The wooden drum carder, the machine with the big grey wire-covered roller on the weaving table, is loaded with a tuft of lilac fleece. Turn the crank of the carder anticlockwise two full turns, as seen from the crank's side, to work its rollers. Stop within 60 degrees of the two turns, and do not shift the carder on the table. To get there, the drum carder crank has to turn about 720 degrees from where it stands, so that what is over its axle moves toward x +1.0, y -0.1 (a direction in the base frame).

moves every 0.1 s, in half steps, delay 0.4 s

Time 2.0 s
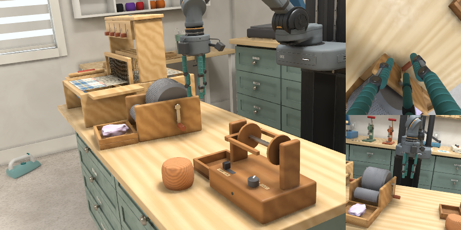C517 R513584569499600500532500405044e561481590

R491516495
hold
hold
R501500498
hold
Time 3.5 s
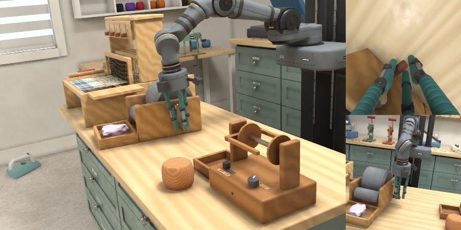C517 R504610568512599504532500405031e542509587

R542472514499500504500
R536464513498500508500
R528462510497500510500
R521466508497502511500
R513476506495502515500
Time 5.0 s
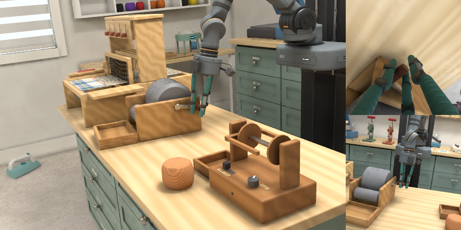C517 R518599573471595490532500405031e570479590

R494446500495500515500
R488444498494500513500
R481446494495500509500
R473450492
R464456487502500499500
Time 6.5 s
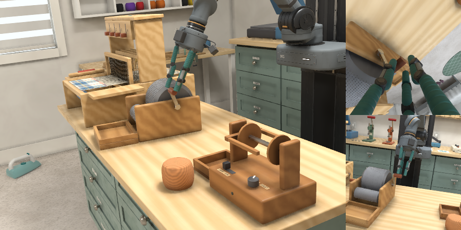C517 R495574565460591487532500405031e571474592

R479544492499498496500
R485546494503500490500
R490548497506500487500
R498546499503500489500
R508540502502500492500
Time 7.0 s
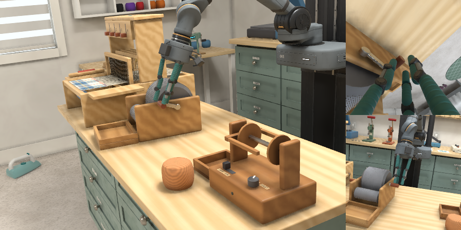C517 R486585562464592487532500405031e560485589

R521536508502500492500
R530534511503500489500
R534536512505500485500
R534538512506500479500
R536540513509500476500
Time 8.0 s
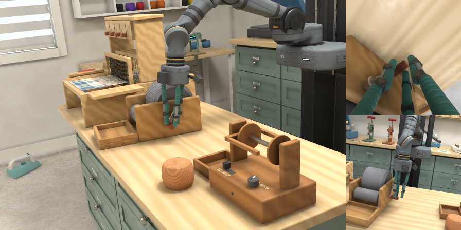C517 R496606566492600498532501405031e547500587

R533502510505500485500
hold
hold
R504502501
R521500508501500496500
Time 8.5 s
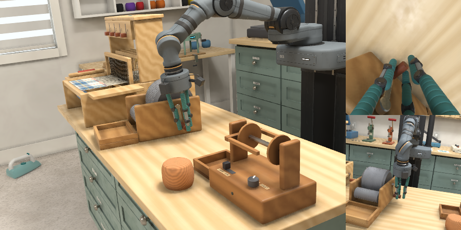C517 R507610569515599505532500405031e543508587

R540494514502500492500
R545484516501500496500
R542474514499500504500
R536466513498500508500
R530460511497500510500
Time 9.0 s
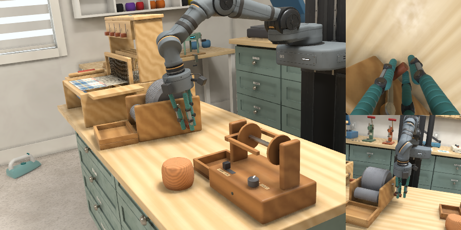C517 R511610570518598506532500405031e544506587

R521466508497502511500
R513476506495502515500
R505486504493500523500
R499494502491500529500
R496498501491500529500
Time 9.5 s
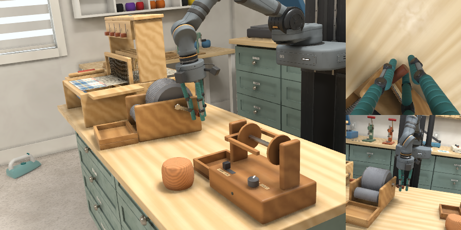C517 R519601573509600503532500405031e554489589

R492498500491502529500
R490494499491502531500
R492490498488500532500
R498482499490500528500
R499474502493500525500
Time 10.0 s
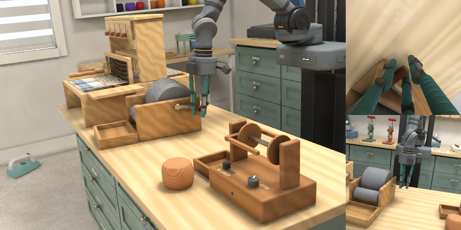C517 R519600573483598494532500405031e565480590

R500462500494500519500
R498452499495500515500
R492446500495500515500
R488444498495500515500
R481444494497500511500
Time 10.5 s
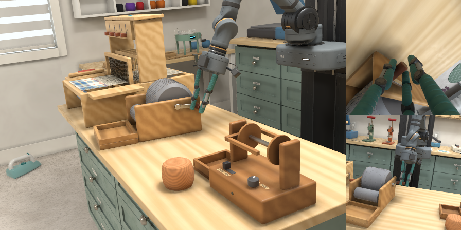C517 R519594573460590486532499405031e575475592

R473448492
R464454487
R456460485503500497500
R447472482504498493500
R440482478503498490500
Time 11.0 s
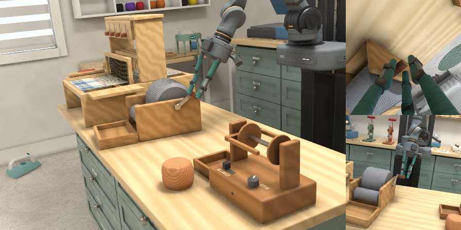C517 R516580572450585483532500405031e584468595

R436496477503500490500
R440506478502500492500
R447516480502500494500
R451526481501500496500
R455536482501500496500
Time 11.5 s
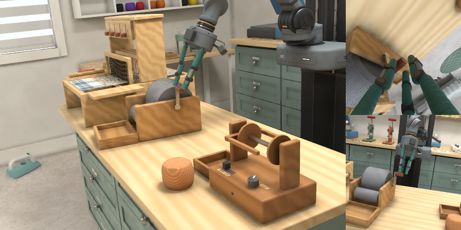C517 R502573567457589486532500405031e577470594

R461542484
R470544489499498498500
R479546492499498496500
R485548495503500490500
R489548495504500487500
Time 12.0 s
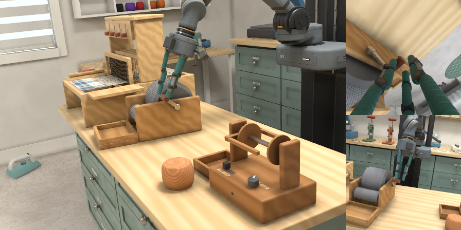C517 R489580563462592488532501405031e563480591

R498544499503500489500
R508540502502500492500
R521536508502500492500
R528534510503500490500
R534536510505500485500
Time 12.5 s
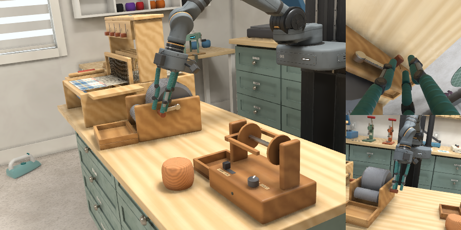C517 R485592562471595490532500405031e553490589

R534538510508500479500
R536540513509500476500
R532536512507500475500
R532532512508500473500
R538528513509500471500
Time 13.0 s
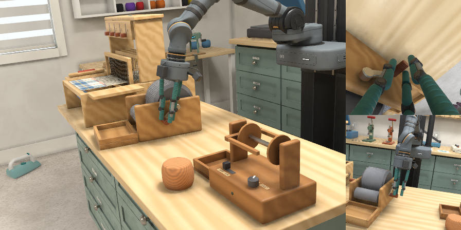C517 R493602564483598495532500405031e550496588

R545522516509500471500
R549512517509500476500
R534504512506500485500
hold
hold
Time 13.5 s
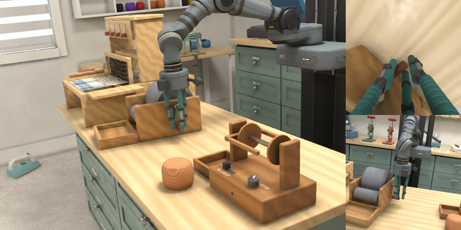C517 R503610568509600503532500405031e543507588

hold
R496480499498500499539
R494456498
R495438496498500506500
R502430494497500511500
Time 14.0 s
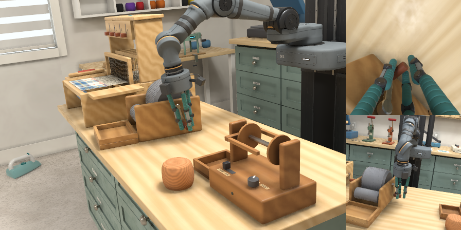C517 R507610569515599506532500405031e542508587

R511418491495500515500
R516410490495500515500
R520408489495500515500
R522410488495500515500
R524412488495500515500
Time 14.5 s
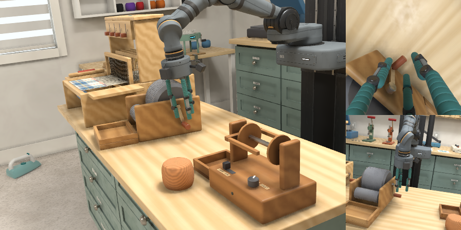C517 R507594568507600502532500405059e549493589

R524414488496500513500
R523422492497500511500
R519438493497500510500
R510466495498500506500
R503490497
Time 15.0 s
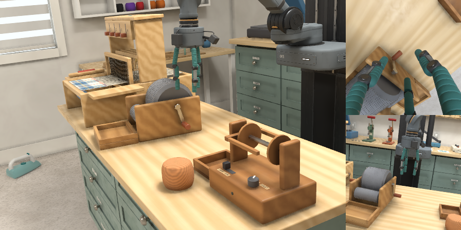C517 R513569564492600497532500405070e567474593

hold
hold
hold
hold
hold
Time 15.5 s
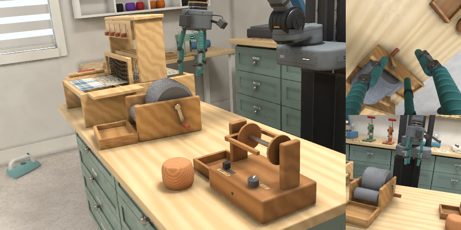C517 R515561563487599495532500405070e574469594

hold
hold
hold
hold
hold
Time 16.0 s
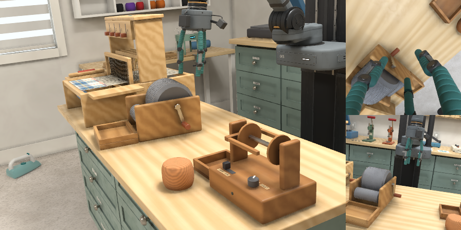C517 R515561563487599495532500405070e574469594

hold
hold
hold
hold
hold
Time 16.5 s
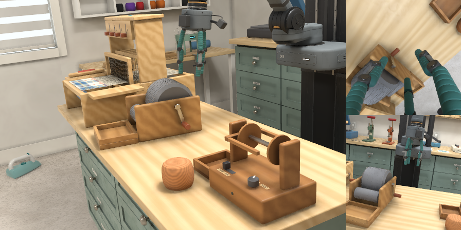C517 R515561563487599495532500405070e574469594

done
